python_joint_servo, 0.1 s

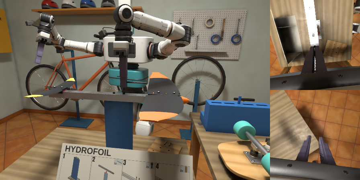R joints 110 72 -79 108 -90 103 61, 458 -392 480, 33 -7 -94, -44 -90 -9, 24. L joints 108 35 -92 73 -79 102 -34, 543 230 429, 0 0 -100, -96 -29 0, 4. Torso joints 379. Base. Camera 1113 538 588, -88 -40 -27, -41 91 1
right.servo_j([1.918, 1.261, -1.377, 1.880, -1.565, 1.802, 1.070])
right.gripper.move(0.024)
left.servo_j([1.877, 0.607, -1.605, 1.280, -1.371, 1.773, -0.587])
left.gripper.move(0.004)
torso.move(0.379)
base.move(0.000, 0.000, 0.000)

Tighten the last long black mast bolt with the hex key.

left.servo_j([1.878, 0.602, -1.607, 1.276, -1.370, 1.772, -0.543])
left.gripper.move(0.000)
